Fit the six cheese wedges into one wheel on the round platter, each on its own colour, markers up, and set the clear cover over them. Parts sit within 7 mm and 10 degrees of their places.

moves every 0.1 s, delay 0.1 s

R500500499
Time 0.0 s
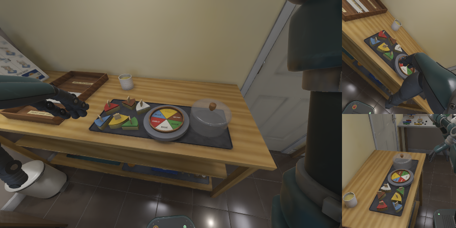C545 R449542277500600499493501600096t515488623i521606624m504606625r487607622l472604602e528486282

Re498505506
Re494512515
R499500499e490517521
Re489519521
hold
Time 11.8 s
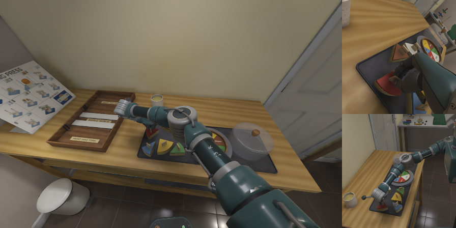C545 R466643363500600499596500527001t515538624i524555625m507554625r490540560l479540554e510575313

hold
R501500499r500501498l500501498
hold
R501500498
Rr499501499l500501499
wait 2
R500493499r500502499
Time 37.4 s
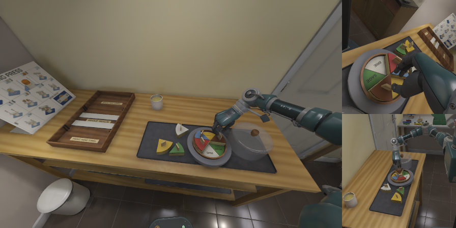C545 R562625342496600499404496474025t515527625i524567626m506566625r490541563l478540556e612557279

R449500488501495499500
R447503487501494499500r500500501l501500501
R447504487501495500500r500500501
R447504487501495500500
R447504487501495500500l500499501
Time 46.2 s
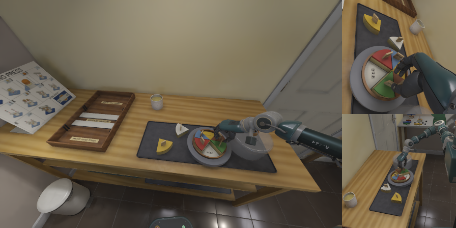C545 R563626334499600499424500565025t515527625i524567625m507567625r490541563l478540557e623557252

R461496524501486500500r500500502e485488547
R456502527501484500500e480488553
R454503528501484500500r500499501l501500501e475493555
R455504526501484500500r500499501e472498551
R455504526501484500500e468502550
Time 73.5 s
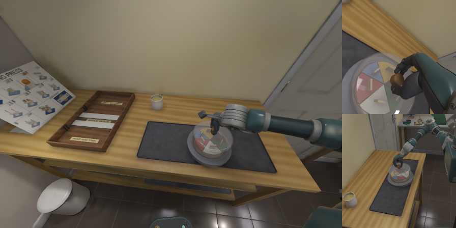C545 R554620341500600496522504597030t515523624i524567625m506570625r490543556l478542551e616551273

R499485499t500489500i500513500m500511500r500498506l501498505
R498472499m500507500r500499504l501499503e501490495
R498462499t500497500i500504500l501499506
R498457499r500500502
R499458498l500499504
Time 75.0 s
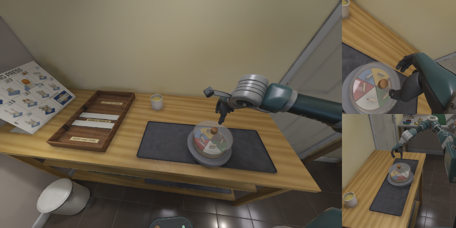C545 R554595341500600496522504598054t515512625i524581626m506582625r490540566l479539560e616544270

hold
hold
hold
hold
hold
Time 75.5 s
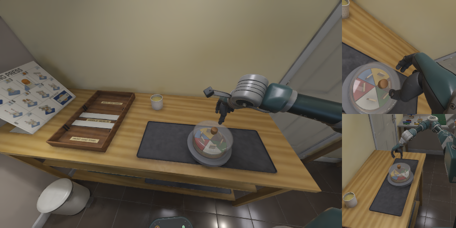C545 R554595341500600496522504598054t515512625i524581626m506582625r490540566l479539560e616544270

done
